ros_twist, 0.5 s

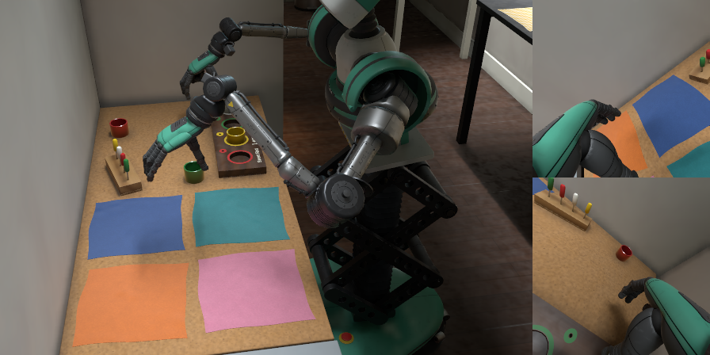R 457 -375 901, -1 1 -100, 100 4 -1, 78, tips 15 0 124, 24 93 125, 6 94 125, -10 41 66, -21 39 59. L 540 254 1027, 0 0 -100, -100 0 0, 96, tips 15 12 123, 21 -106 124, 4 -106 125, -12 -107 122, -28 -104 102. Base. Camera 500 1403 1763, -11 -82 -56, -99 15 -1

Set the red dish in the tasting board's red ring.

right_twist: {linear: {x: 0.150, y: 0.022, z: -0.001}, angular: {x: -0.01, y: 0.00, z: -0.09}}
right_gripper: {position: 0.079}
right_thumb: {thumb_x: 0.000, thumb_y: 0.000, thumb_z: 0.000}
right_index: {index_x: 0.000, index_y: 0.000, index_z: 0.000}
right_middle: {middle_x: 0.000, middle_y: 0.000, middle_z: 0.000}
right_ring: {ring_x: 0.000, ring_y: 0.000, ring_z: 0.000}
right_little: {little_x: 0.000, little_y: 0.000, little_z: 0.000}
left_twist: {linear: {x: 0.000, y: 0.000, z: 0.000}, angular: {x: 0.00, y: 0.00, z: 0.00}}
left_gripper: {position: 0.096}
left_thumb: {thumb_x: 0.000, thumb_y: 0.000, thumb_z: 0.000}
left_index: {index_x: 0.000, index_y: 0.000, index_z: 0.000}
left_middle: {middle_x: 0.000, middle_y: 0.000, middle_z: 0.000}
left_ring: {ring_x: 0.000, ring_y: 0.000, ring_z: 0.000}
left_little: {little_x: 0.000, little_y: 0.000, little_z: 0.000}
cmd_vel: {linear: {x: 0.000, y: 0.000}, angular: {z: 0.000}}
